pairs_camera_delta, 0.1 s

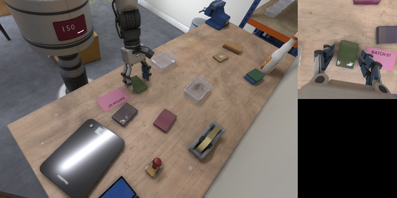R -49 -81 729, 8 78 62, -76 45 -46, 86. Camera 572, 14 -59 -80

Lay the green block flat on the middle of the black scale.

position x=+0 y=+2 z=+1 rotation rx=+0.0 ry=+0.1 rz=+0.0
